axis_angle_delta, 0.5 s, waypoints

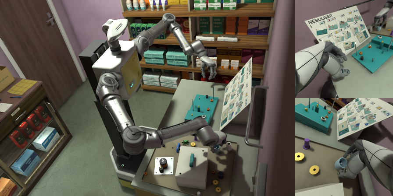R 691 -231 48, 0 0 -100, 37 93 0, 31, tips 13 18 134, 16 84 135, 7 47 80, -11 43 71. L 530 300 108, -1 -38 -93, -94 31 -11, 32, tips 15 -27 134, 25 -74 136, 7 -75 135, -11 -43 71. Base. Camera 832 -1061 1168, -39 65 -65, 91 37 -18

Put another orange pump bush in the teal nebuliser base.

right position: 0.0 -0.4 1.7; rotation: 0.01 -0.15 0.99 0.3; gripper: 2.6; thumb: 0.1 0.5 0.0; index: 0.0 -0.5 0.0; middle: 0.0 0.0 0.0; ring: 0.0 0.0 0.0
left position: 0.0 0.0 0.0; gripper: 3.1; thumb: 0.0 -0.1 -0.1; index: 0.1 0.0 0.0; middle: 0.0 0.0 0.0; ring: 0.0 0.0 0.0
base: 0.0 0.0 0.0
